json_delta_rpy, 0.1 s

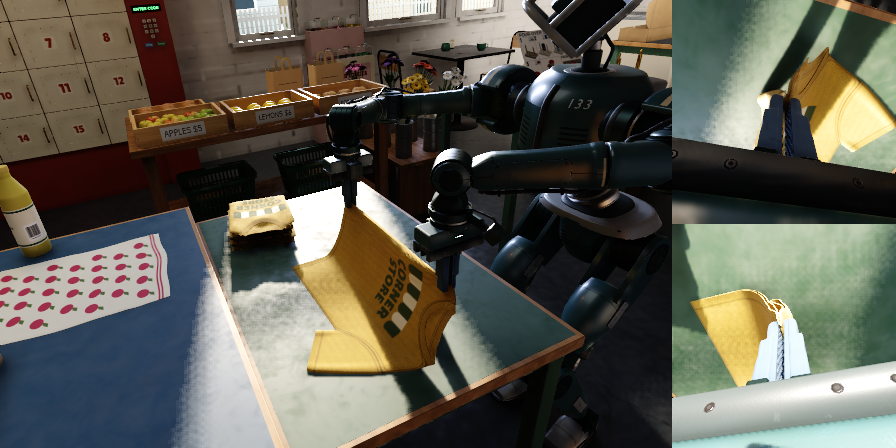R 541 -201 151, 0 0 -100, -100 0 0, 4. L 547 184 148, 0 0 -100, 100 0 0, 5. Base. Camera 966 688 618, -35 -81 -47, -90 43 -7

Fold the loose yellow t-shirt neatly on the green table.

{"right": {"position": {"x": 4.5, "y": 0.1, "z": 6.7}, "grip": 0.00}, "left": {"position": {"x": 4.6, "y": -0.1, "z": 6.1}, "grip": 0.06}}
